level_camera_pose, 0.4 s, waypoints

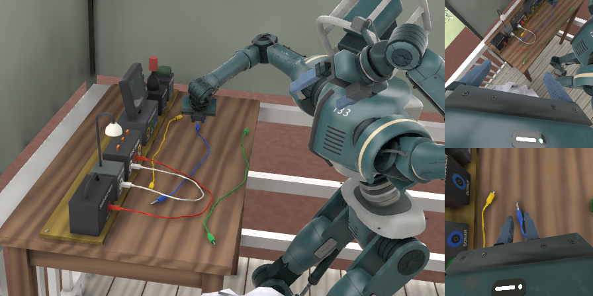R -21 880 1883, -1 77 64, 100 1 1, 22. L 221 446 1099, -54 67 51, 84 39 37, 110. Base. Camera 1747, 3 46 89, 100 -7 0
R495720721499577564600501501022 L555612525446567551584539537110 B500500500

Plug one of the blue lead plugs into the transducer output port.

R495728724497577564600501503022
